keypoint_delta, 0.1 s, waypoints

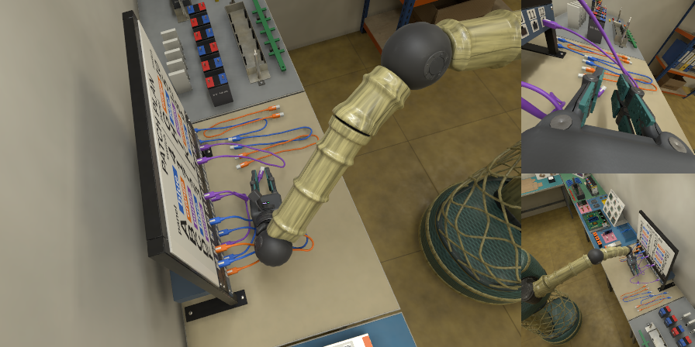R -95 846 423, -15 34 93, 99 -1 16, 25. Base. Camera 1757, -10 88 46, 99 12 0

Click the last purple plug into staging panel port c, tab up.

R499524513496500498496500500 B500500500
